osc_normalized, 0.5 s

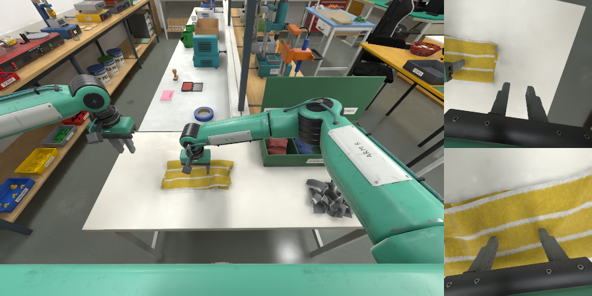R 536 101 21, 1 0 -100, 0 100 0, 70. L 507 322 198, 0 1 -100, 0 100 1, 28. Base. Head 0 49. Camera 134 2 630, 66 0 -75, 0 -100 0

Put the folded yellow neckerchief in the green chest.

[0.000, -0.001, -0.044, 0.000, 0.000, 0.000, -0.27, 0.000, 0.000, 0.000, 0.000, 0.000, 0.000, 0.50, 0.000, 0.000, 0.000, 0.000, 0.000]
